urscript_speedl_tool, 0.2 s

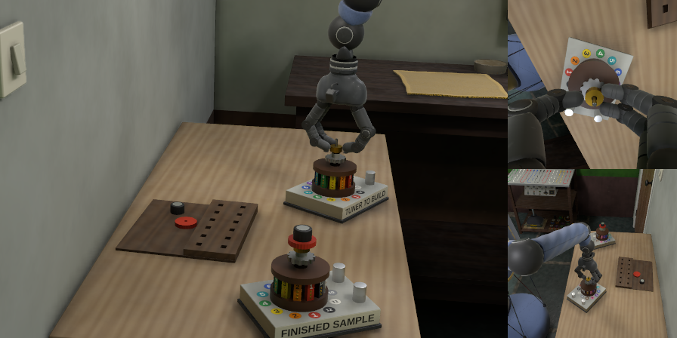R 208 583 1789, 0 100 0, -89 0 46, 24, tips 0 -24 159, 15 22 160, -15 22 160. Base. Camera 718, 1 33 94, 100 -4 0

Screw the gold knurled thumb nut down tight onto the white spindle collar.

speedl(in_tool([0.000, 0.000, 0.000, 0.00, 0.00, 0.00]), a=5)
rq_move(228)
set_thumb([0.000, 0.025, 0.000])
set_index([0.000, -0.001, 0.001])
set_middle([0.000, -0.024, 0.000])
set_base([0.000, 0.000, 0.00])
